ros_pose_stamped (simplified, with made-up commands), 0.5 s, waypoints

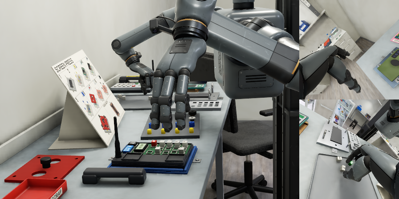R 367 -551 45, -5 3 -100, -78 62 5, 15, tips 17 25 124, 25 68 125, 6 43 75, -13 40 66. L 283 597 248, -2 2 -100, -39 -92 -1, 96, tips 17 13 122, 29 -106 123, 6 -107 125, -18 -107 121. Base. Camera 297 1381 460, 4 -97 -23, -100 -2 -6
right_pose: {position: {x: 0.3674, y: -0.5513, z: 0.0447}, orientation: {x: 0.433, y: -0.901, z: -0.023, w: 0.014}}
right_gripper: {position: 0.0147}
right_thumb: {thumb_x: 0.0167, thumb_y: 0.0247, thumb_z: 0.1236}
right_index: {index_x: 0.0254, index_y: 0.0684, index_z: 0.1253}
right_middle: {middle_x: 0.0056, middle_y: 0.0434, middle_z: 0.0748}
right_ring: {ring_x: -0.0131, ring_y: 0.0403, ring_z: 0.0665}
left_pose: {position: {x: 0.2830, y: 0.5974, z: 0.2483}, orientation: {x: -0.980, y: 0.201, z: 0.010, w: 0.009}}
left_gripper: {position: 0.0960}
left_thumb: {thumb_x: 0.0169, thumb_y: 0.0126, thumb_z: 0.1220}
left_index: {index_x: 0.0291, index_y: -0.1060, index_z: 0.1235}
left_middle: {middle_x: 0.0056, middle_y: -0.1069, middle_z: 0.1246}
left_ring: {ring_x: -0.0180, ring_y: -0.1070, ring_z: 0.1210}
base: {forward: 0.0000, left: 0.0000, turn_left: 0.000}

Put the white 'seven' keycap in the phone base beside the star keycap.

right_pose: {position: {x: 0.3643, y: -0.5542, z: 0.0246}, orientation: {x: 0.437, y: -0.899, z: -0.023, w: 0.016}}
right_gripper: {position: 0.0158}
right_thumb: {thumb_x: 0.0160, thumb_y: 0.0247, thumb_z: 0.1236}
right_index: {index_x: 0.0256, index_y: 0.0689, index_z: 0.1253}
right_middle: {middle_x: 0.0056, middle_y: 0.0435, middle_z: 0.0743}
right_ring: {ring_x: -0.0132, ring_y: 0.0403, ring_z: 0.0666}
left_pose: {position: {x: 0.2822, y: 0.5981, z: 0.2484}, orientation: {x: -0.980, y: 0.201, z: 0.010, w: 0.009}}
left_thumb: {thumb_x: 0.0168, thumb_y: 0.0126, thumb_z: 0.1220}
